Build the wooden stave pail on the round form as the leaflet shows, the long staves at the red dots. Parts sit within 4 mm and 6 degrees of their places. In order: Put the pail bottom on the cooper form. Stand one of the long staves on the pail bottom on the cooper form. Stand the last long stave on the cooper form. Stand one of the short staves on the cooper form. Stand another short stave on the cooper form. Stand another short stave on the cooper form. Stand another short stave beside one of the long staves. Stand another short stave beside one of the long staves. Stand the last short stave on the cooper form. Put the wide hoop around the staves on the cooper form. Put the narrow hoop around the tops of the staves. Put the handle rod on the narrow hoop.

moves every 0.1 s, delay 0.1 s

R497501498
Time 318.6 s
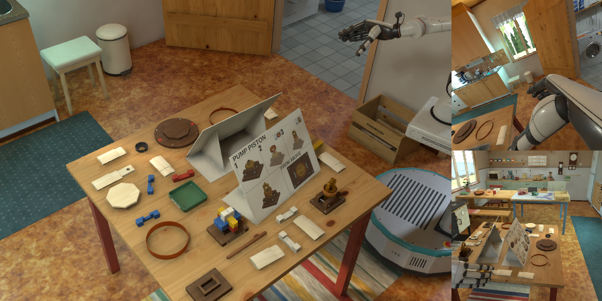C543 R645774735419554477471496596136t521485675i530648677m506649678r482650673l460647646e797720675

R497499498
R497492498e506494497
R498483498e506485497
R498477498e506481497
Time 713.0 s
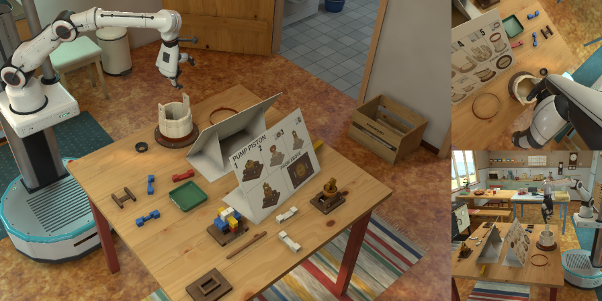C543 R459786689535575556457566438061t521510677i522623678m508562605r486557594l470555585e342726688

R513509503484475495500
R514510505484475495500
R514511506483474496500
R514511508483475497500
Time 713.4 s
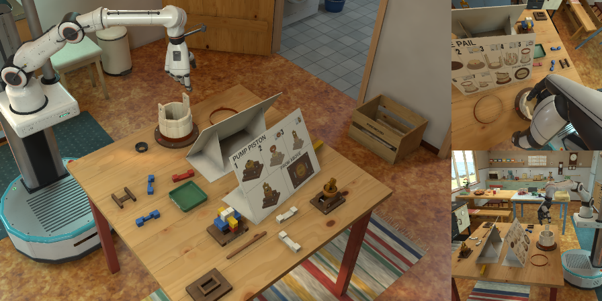C543 R465789689519586547492549413061t521510677i522623678m508562605r486557594l470555585e345731693

R515513509483474497500
R515515509484474498500
R515517510483474499500
R516518511483475499500
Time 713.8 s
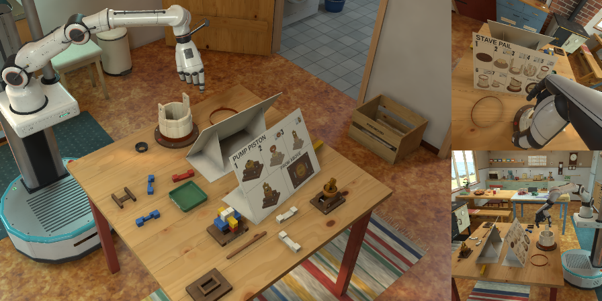C543 R472795692505596529531526408061t521510677i522623678m508562605r486557594l470555585e349736699

R516519513483475499500
R515521513483474500500
R515524513483474500500
R516525513483474500500
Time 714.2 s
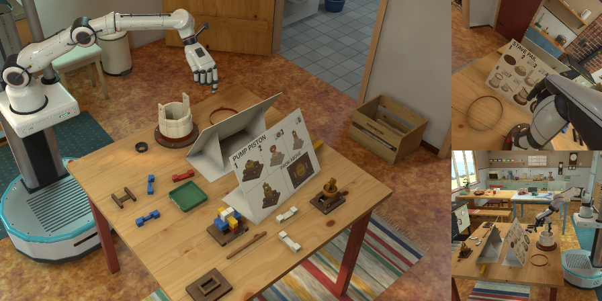C543 R480803695497600503565504424061t521510677i522623678m508562605r486557594l470555585e352742705

R515528513483475501500
R515530514483475502500
R514532514483475502500
R513535513483474502500
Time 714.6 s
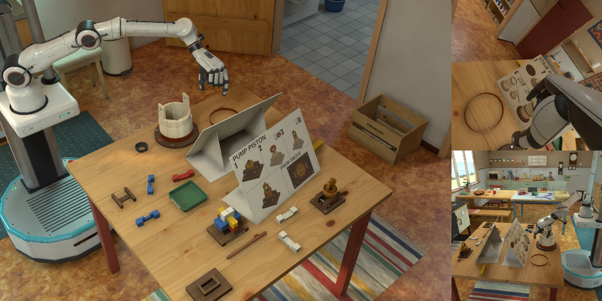C543 R489814700497597474589491456061t521510677i522623678m508562605r486557594l470555585e354749709

R512538514483474502500
R511541513483474502500
R508543513484475503500
R506546513485476504500
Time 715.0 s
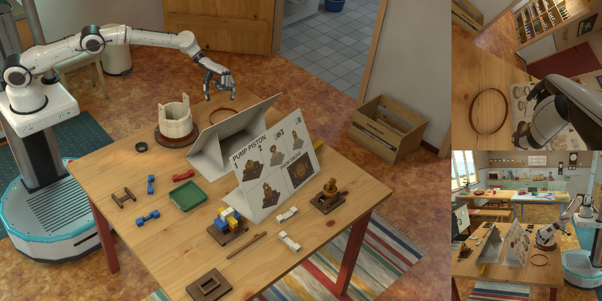C543 R496828704507586450599490497061t521510677i522623678m508562605r486557594l470555585e356756713

R504545511487478503500
R501542508490483502500
R498535505494488501500
R497523502498493501500
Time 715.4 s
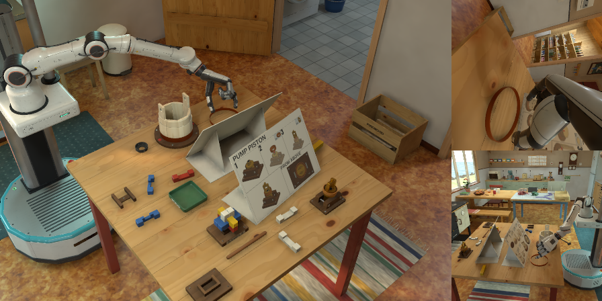C543 R500846708521574436595499530061t521510677i522623678m508562605r486557594l470555585e358764714

R496513499500498500500
R496507499
hold
hold
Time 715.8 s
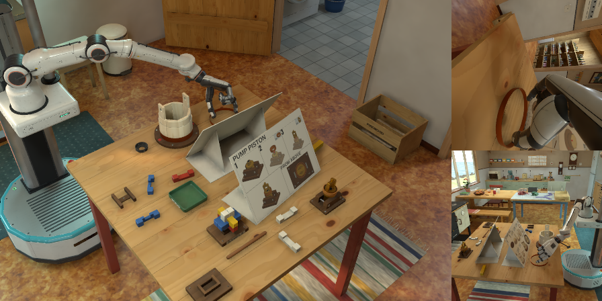C543 R501853709524573436593501536061t521510677i522623678m508562605r486557594l470555585e359768714

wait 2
R496501500
R496503499
R495505499
R496505499
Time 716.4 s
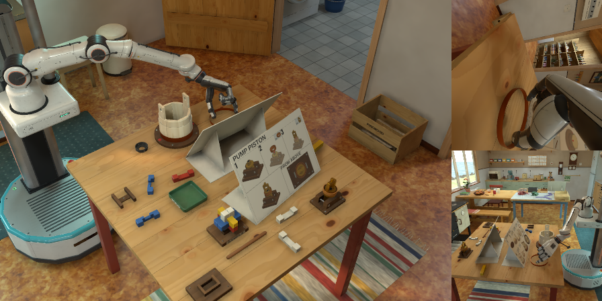C543 R501853709524573436594501535061t521510677i522623678m508562605r486557594l470555585e359768714

R496505500
R496505500500499499500
R496506500
R496506499
